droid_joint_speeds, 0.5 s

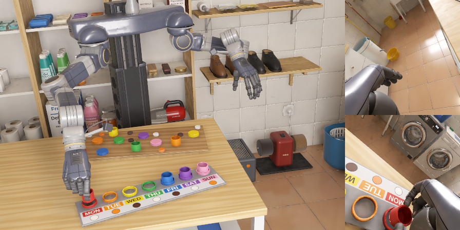R joints 43 82 -77 35 69 -54 10, 700 -467 37, 0 0 -100, 96 -28 0, 19, tips 17 23 107, 17 69 108, 6 45 63, -10 43 56, -22 42 51. L joints 71 75 -70 116 61 -85 37, 463 278 112, 0 0 -100, -100 1 0, 96, tips 15 12 123, 21 -106 124, 4 -106 125, -13 -107 122, -28 -104 102. Torso joints 541. Base. Camera 1666 -649 691, -82 41 -40, 47 88 -7

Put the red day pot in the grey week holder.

[0.00, -0.01, -0.08, -0.01, 0.05, 0.05, 0.01, 0.80, 0.000, -0.012, 0.004, -0.002, 0.017, 0.005, 0.000, 0.000, 0.000, 0.000, 0.000, 0.000, 0.000, 0.000, 0.000, 0.00, 0.00, 0.00, 0.00, 0.00, 0.00, 0.00, 0.00, 0.000, 0.000, 0.000, 0.000, 0.000, 0.000, 0.000, 0.000, 0.000, 0.000, 0.000, 0.000, 0.000, 0.000, 0.000, -0.001, 0.000, 0.000, 0.000]
